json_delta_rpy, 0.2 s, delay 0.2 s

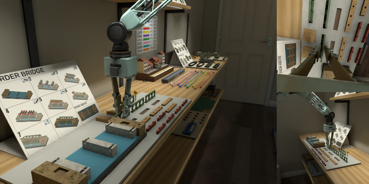R 970 199 59, -1 0 -100, -100 2 1, 21. Camera 490 1019 430, 42 -86 -29, -90 -44 0

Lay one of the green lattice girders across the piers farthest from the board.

{"arm": {"grip": 0.00}}
